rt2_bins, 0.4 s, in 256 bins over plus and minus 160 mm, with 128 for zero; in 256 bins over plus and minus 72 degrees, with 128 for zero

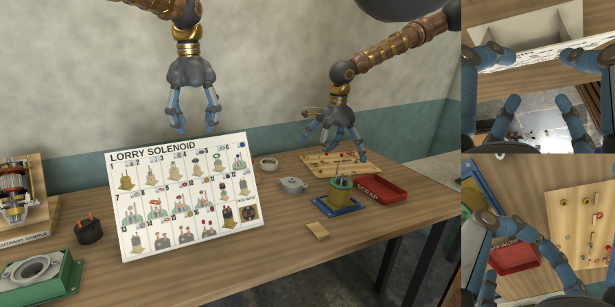R 548 -83 142, 1 0 -100, 42 -91 1, 10, tips 0 -14 163, 122 0 174, 0 15 163, -121 0 174. L 519 425 328, -1 0 -100, 54 -84 0, 86, tips 0 52 179, 53 0 179, 0 -53 179, -53 0 179. Base. Camera -191 553 569, 86 -28 -43, -32 -95 -3

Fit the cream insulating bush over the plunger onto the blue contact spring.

0 50 159 148 128 128 96 255 128 128 128 128 128 128 128 128 128 128 128 128 128 128 128 128 128 128 143 128 128 128 128 128 128 128 128 128 128 128 128 128 128 128
